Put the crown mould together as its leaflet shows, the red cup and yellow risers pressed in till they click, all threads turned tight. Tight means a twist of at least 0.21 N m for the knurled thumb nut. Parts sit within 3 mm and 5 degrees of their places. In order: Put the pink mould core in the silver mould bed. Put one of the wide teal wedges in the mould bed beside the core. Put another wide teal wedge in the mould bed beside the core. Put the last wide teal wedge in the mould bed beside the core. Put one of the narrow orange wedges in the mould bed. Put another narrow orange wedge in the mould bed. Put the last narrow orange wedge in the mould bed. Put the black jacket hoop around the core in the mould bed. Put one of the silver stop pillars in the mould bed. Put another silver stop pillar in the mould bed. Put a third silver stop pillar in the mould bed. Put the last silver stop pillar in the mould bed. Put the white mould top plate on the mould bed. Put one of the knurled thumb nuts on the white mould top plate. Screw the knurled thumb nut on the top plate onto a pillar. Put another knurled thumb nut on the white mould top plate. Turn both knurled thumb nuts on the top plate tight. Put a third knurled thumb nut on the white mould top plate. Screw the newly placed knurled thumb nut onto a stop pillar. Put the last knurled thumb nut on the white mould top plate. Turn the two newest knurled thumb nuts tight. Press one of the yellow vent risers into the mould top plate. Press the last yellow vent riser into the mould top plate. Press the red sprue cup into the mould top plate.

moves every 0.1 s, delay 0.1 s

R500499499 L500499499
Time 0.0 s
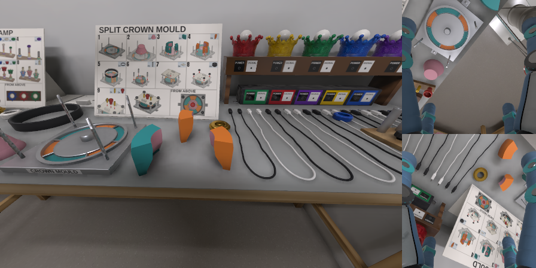C531 R534454324499600500402499518126t500427623i572500623m500572623r428500623e577416267 L453460304500600500598500482126t500573623i573500623m500427623r427500623e387420278 E510532

hold
Re502497500 Le499497500
R500499499e504493501 L500500499e498493501
Re505490501 Le497491501
R500500499e505489501 Le497489501
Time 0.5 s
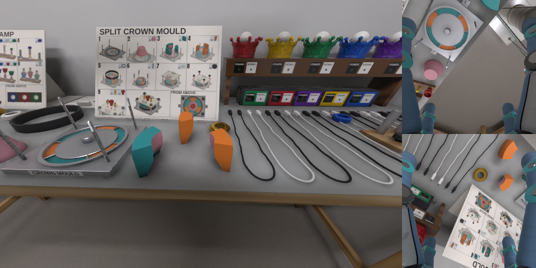C531 R534457324499600500402499518126t500427623i572500623m500572623r428500623e579416267 L453463304499600500598500482126t500573623i573500623m500427623r427500623e387421278 E510532

Re505487501 Le497487501
Re505486502 Le497486502
Re505487502 Le498487502
Re504488502 Le498488502
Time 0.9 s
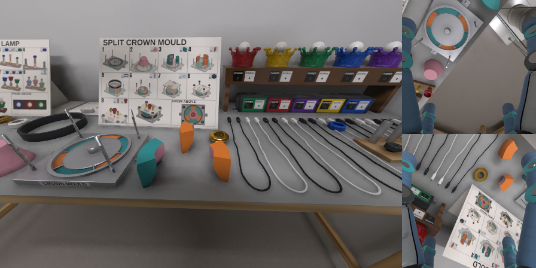C531 R534465324499600500402499518126t500427623i572500623m500572623r428500623e581418268 L453471304500600500598500482126t500573623i573500623m500427623r427500623e386423279 E510532

R500498499e504489502 L500498499e498489502
Re503491501 Le499491501
Re502494501 Le499494501
hold
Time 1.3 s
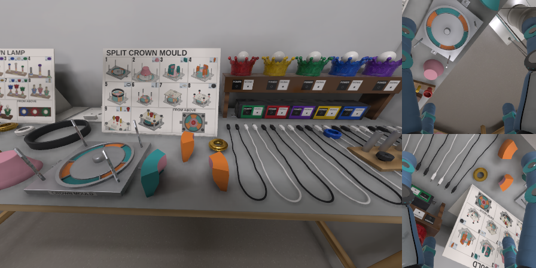C531 R534471324499600500402499518126t500427623i572500623m500572623r428500623e582420269 L453477304500600500598500482126t500573623i573500623m500427623r427500623e385425280 E510532

hold
hold
hold
hold
E491506
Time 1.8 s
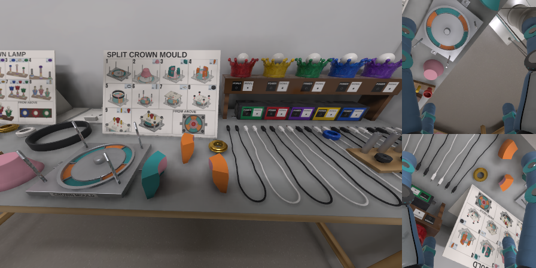C531 R534471324499600500402499518126t500427623i572500623m500572623r428500623e582420269 L453478304500600500598500482126t500573623i573500623m500427623r427500623e385425280 E510532

E473518
E459527
E461526
hold
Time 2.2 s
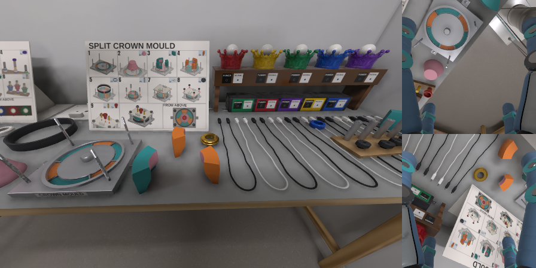C536 R523470328499600500400499507126t500427623i572500623m500572623r428500623e577419278 L445476299500600500600500493126t500573623i573500623m500427623r427500623e380424267 E504536

hold
hold
hold
hold
